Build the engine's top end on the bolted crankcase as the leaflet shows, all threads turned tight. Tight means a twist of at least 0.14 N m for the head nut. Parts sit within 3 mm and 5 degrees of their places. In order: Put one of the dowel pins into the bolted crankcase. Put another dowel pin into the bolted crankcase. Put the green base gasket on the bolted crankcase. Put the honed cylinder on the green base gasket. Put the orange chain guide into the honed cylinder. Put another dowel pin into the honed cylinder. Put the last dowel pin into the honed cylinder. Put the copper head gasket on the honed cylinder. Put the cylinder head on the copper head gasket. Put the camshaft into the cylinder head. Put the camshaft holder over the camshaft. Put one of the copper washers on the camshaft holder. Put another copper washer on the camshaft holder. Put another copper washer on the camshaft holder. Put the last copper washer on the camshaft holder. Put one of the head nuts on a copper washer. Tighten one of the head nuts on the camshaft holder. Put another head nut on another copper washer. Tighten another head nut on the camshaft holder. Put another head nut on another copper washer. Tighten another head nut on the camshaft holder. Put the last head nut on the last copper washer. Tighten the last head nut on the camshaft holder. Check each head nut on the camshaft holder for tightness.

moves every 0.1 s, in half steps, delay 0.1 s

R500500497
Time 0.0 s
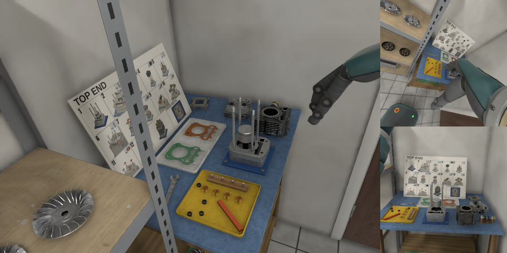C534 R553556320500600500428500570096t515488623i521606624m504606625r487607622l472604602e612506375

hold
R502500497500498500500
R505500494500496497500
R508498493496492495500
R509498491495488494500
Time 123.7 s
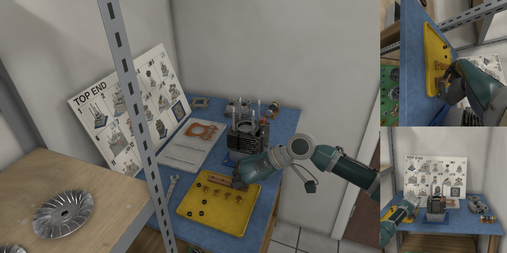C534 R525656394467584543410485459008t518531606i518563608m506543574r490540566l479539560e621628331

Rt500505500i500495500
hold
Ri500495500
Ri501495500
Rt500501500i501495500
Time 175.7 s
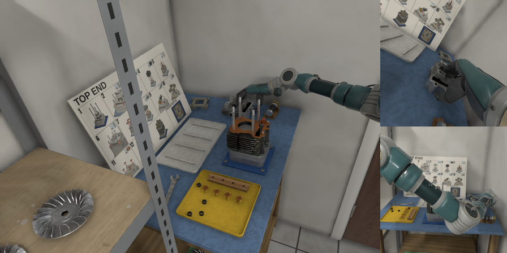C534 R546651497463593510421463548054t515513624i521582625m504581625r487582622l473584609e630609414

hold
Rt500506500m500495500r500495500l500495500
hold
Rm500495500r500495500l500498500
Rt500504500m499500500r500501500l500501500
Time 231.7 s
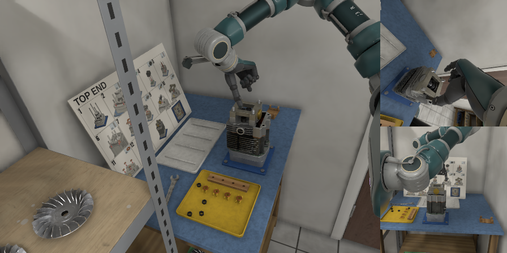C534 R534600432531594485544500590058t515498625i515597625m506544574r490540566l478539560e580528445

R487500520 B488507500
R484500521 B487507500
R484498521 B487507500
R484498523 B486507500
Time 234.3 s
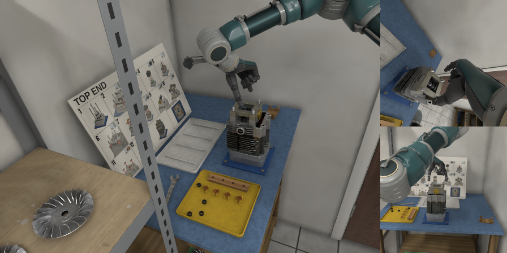C534 R534600432531594485544500590058t515498625i515597625m506544574r490540566l478539560e588533425

R492492437503450509500t500511500i500488500
R456508422504438512500t500511500i500488500
R428526424501432513500t500511500i500488500e466496480
R422540434498430513500t500510500i500488500e465506484
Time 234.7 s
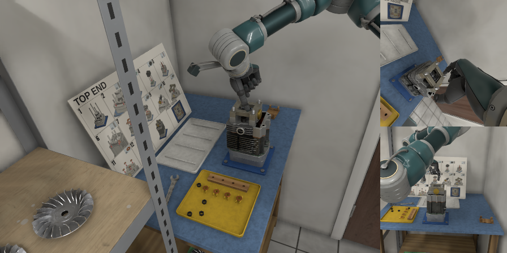C534 R532599420528596497511500599040t516509625i515584625m506544574r490540566l478539560e590530424

R422550443498430513500t500509500i500488500e470518494
R427558451496430514500t500509500i500489500e474528502
R432566457493430514500t500509500i500495500
R439576462491430513500t500503500e490560529
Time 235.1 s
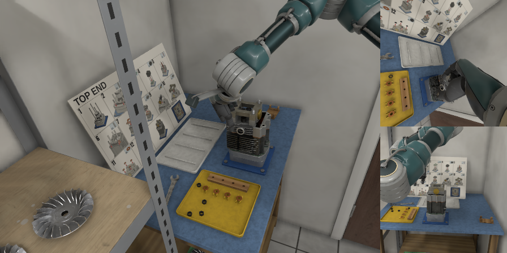C534 R514610408518598508461500592021t515520625i515569626m506544574r490540566l478539560e583532421

R446586469489430512500t500509498i501489497m500500499r500500499l501501499e498580539
R454594475489432512500t500502500i500497500m500500501r500501500l501500500
R466600482489432509500t500505499i500496499m500500501
R477602487487432508500t501514496i502489496m500500498r500500498l500500498e524592543
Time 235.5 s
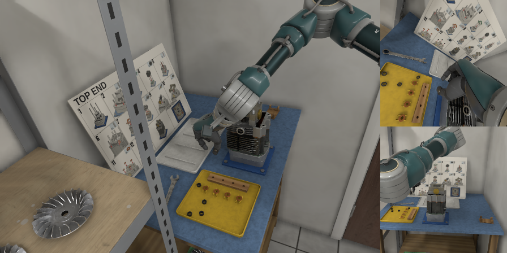C534 R503625402507599508424500565010t516528624i516562624m506544573r490540566l479539559e581546428

R487588494488442507500t500501500i500499500m499500500r500499500l500500499e527580535
R496570499491456506500t500506499i500494499m500500498r500500498l500500499
R500542500495474504500t499492502i498510503m500500501r500500501l500500501
R502520501498488503500m500500501
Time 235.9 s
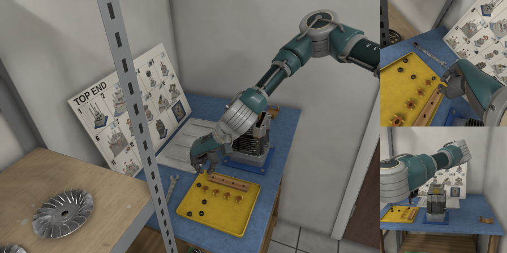C534 R498646399500600501402500522002t516534623i516558624m506544573r490540565l479539558e585561434

R500506500499496502500
hold
Ri500501500
hold
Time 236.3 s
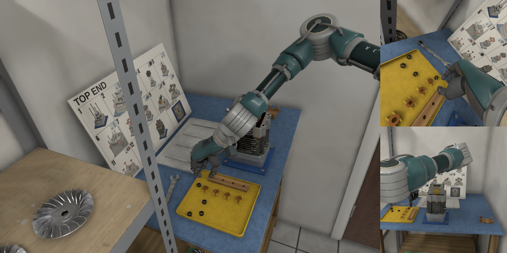C534 R498648400499600500401499516010t515529624i515564625m506544574r490540566l479539559e586563434

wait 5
R500510478
R497520462
R497520462
R498514474
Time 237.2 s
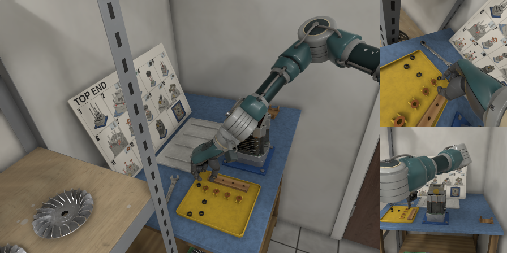C534 R497651396499600500401499517011t515528624i515565625m506544574r490540566l479539559e584565434

R502510487
R502510494
R501512498
R501514498
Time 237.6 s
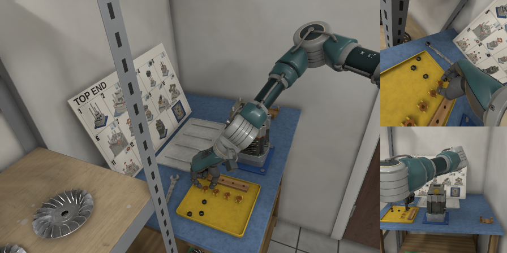C534 R497654393499600500401499517011t515528624i515565625m506544574r490540566l479539559e582567433

hold
R499502497
hold
Rt500505499i500496499m500500499r500500499l500500499
Rt501509498i501492498m500500497r500500497l501500497
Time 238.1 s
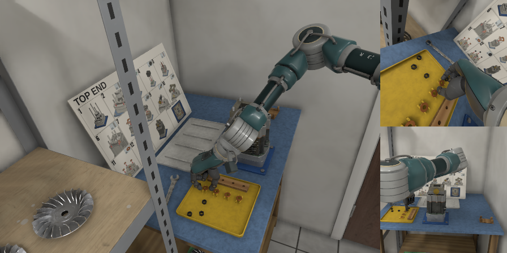C534 R497655393499600500401499517011t515528624i515564625m506544574r490540566l479539559e581568433

R501500498
R501496498t500502500i500498500m500500497r500500497
Ri500499500m500500497r500500497l500500498
Rm500500497
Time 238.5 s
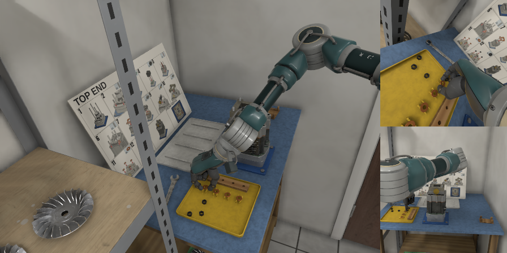C534 R497655393499600500401499517004t515533623i516560624m506544571r490540563l479539556e581568433

Rt499497501i499503501m500500499r500501499l500501499
Rm500500501r500501502l500500502
Rt500499500i500501500m500500503
Rt500501500i500499500r500500503l500500502
